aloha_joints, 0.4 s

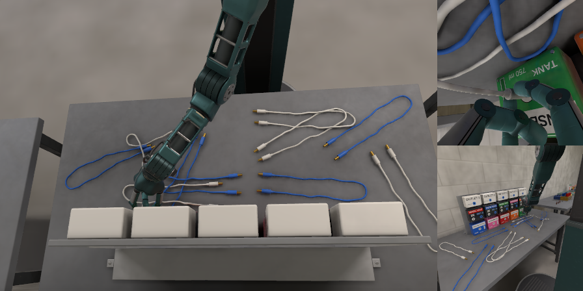R joints 38 34 54 -27 -74 -33, 539 -405 816, 59 -40 -70, 81 30 51, 22, tips 0 29 106, 12 7 153, -12 7 153. Torso joints 689. Base. Camera 685 -52 1799, -33 -10 -94, 2 99 -11
[0.656, 0.589, 0.945, -0.470, -1.286, -0.571, 0.15, 0.000, 0.029, 0.106, 0.012, 0.007, 0.153, -0.012, 0.007, 0.153, 0.689, 0.000, 0.000, 0.000]

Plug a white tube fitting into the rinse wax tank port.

[0.654, 0.593, 0.935, -0.471, -1.282, -0.566, 0.05, 0.000, 0.029, 0.106, 0.005, -0.001, 0.148, -0.003, 0.000, 0.148, 0.689, 0.000, 0.000, 0.000]
